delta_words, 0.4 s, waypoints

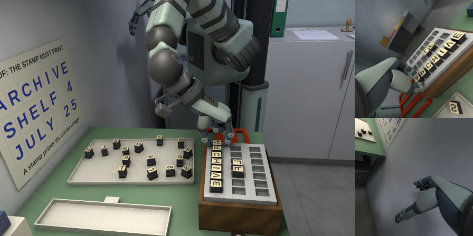R -136 175 1070, 0 100 0, -93 0 -36, 81, tips 13 -10 103, 18 89 104, 3 90 105, -11 90 102. L 72 326 488, 5 100 4, -99 5 14, 12, tips 14 -23 104, 13 -57 105, 6 -38 53, -8 -36 47. Base. Camera 425, -2 47 88, 100 5 0

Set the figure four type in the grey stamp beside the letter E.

R right 0 L left 14 up 16 away 5 ccw 2 open 8t498506500i500495500m499501508r500502507 B500500500
